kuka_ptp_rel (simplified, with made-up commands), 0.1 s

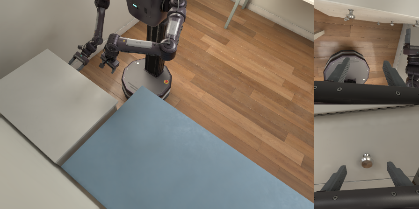R joints 2 37 -46 74 33 -2 48, 557 -303 680, 95 -1 -30, -1 -100 0, 85. L joints 81 29 -86 93 -74 -1 153, 489 22 878, 1 -29 -96, 1 -96 29, 69. Torso joints 699. Base. Camera 1040 711 1940, -44 -23 -87, -60 80 9

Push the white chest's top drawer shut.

R: PTP_REL {A1 -1.62, A2 1.92, A3 0.43, A4 3.38, A5 -0.60, A6 -2.17, A7 0.30}
L: PTP_REL {A1 -0.33, A2 1.14, A3 0.52, A4 1.13, A5 0.37, A6 0.02, A7 0.68}
L: GRIP(73.0)
